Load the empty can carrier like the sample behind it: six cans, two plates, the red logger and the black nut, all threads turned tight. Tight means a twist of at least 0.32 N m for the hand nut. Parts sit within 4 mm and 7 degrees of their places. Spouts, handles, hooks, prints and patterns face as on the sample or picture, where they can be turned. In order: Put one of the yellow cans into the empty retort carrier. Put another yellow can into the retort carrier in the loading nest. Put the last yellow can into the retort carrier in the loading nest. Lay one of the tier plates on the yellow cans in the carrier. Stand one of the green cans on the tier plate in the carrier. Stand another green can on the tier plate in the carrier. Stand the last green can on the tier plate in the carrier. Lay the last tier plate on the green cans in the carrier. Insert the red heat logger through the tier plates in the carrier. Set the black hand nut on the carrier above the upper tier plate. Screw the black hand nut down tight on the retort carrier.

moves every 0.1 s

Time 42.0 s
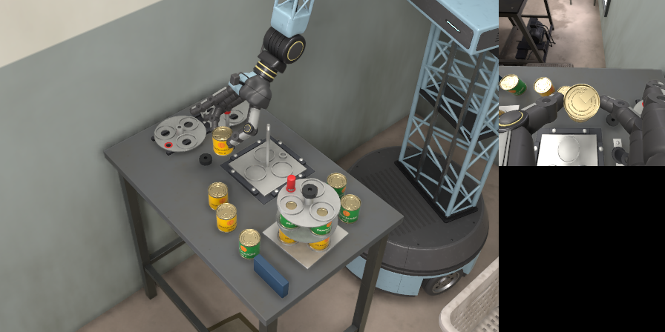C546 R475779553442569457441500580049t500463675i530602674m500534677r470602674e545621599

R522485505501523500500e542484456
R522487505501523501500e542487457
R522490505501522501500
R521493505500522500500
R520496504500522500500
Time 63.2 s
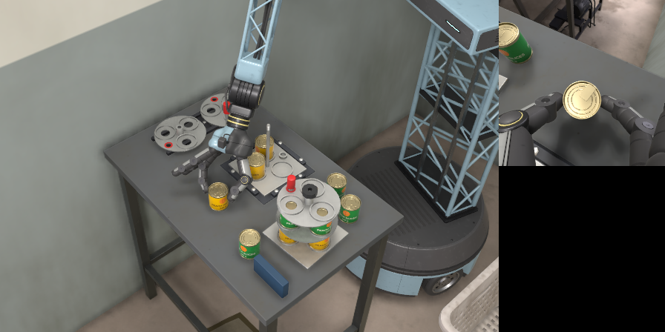C546 R469817535473577442409499542051t500461676i530624658m500536678r470623658e521658607

Rt500514496i500491508m500478493r500493506
R500496500t500516496i500492507m500477494r500492506
R501490500501501500500i500492506r500492506
R506479499501504500500i500493505r500492506
R513471498500507500500i500494504r500492505
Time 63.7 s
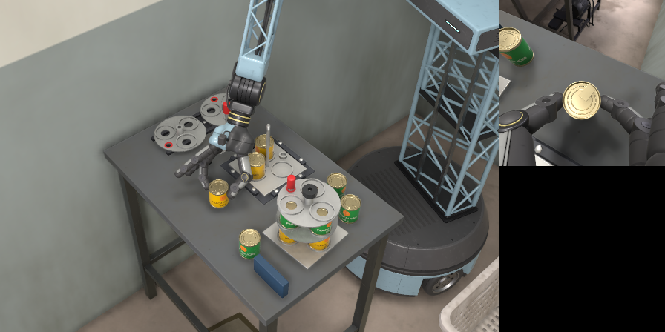C546 R470813535471577443410499544049t500462676i530612668m500535678r470612667e523654606

R522466496500511500500i500494504r500492505
R527464497500515500500
R529465497500517501500i500496503r500493504
R529467500501518501500
R528469501501518500500e552465457
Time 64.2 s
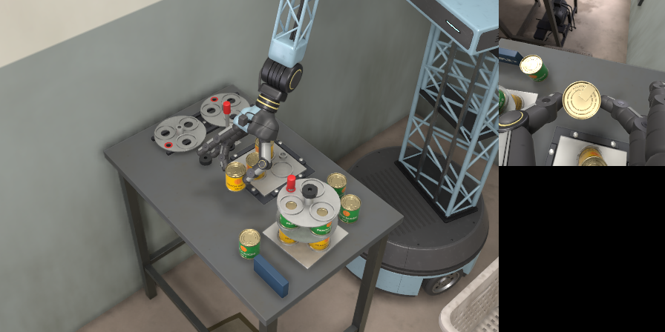C546 R483794534457576452425499566049t500462676i530606672m500535678r470601674e543632587

R527469503501519500500i500502499r500496502e553468461
R527470505501519501500e554471466
R526471506501519501500e554474470
R524474508500519500500e554478472
R522476510500519500500e550480478
